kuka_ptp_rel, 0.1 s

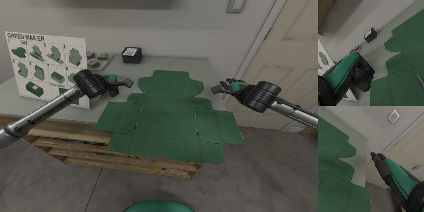R joints 43 70 -45 127 22 -76 73, 518 -292 925, 26 -10 -96, 91 -30 27, 30, tips 55 103 75, 27 143 97, 4 154 102, -17 144 98, -40 122 85. L joints 49 51 -46 118 20 -77 58, 564 201 928, 26 5 -96, -96 -11 -26, 0, tips 21 -44 80, 18 -48 124, 6 -44 74, -10 -41 66, -22 -39 60. Torso joints 239. Base. Head 0 39. Camera 142 1 1290, 68 1 -73, 1 -100 0

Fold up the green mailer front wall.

R: PTP_REL {A1 -0.89, A2 2.24, A3 0.07, A4 -1.87, A5 2.70, A6 7.70, A7 -4.05}
R: GRIP(29.6)
L: PTP_REL {A1 0.12, A2 -0.07, A3 -0.60, A4 2.09, A5 2.51, A6 -0.02, A7 -2.90}
